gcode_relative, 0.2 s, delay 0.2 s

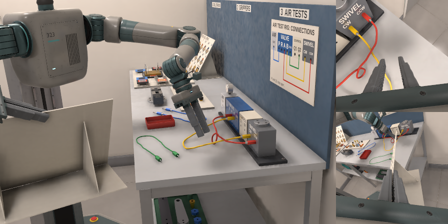R 524 -425 1163, 14 86 -49, 76 -41 -50, 3. L 696 112 958, 43 0 -90, 1 -100 0, 34. Base. Camera 1332 -977 1450, -56 77 -31, 82 57 -6

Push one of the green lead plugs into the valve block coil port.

T1 G91 G1 X0.0 Y0.0 Z0.0 A0.0 B0.0 C0.0 S0.0
T2 G91 G1 X-30.2 Y-11.7 Z-10.2 A-0.5 B-1.5 C-8.6 S33.6
